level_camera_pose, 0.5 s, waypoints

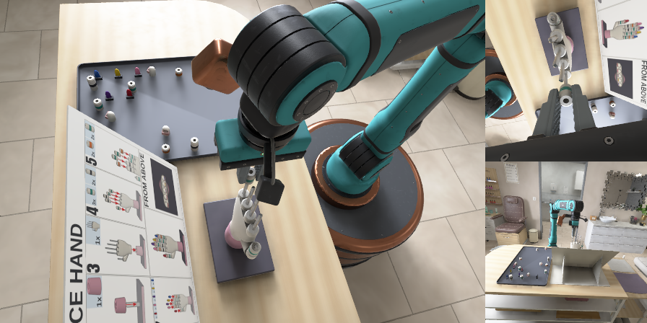R 67 440 215, 0 100 0, -97 0 -23, 16. Camera 692, 11 88 47, 99 -12 0
R517610304500600500403500477016

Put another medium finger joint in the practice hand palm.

R517623304500600501403500477009
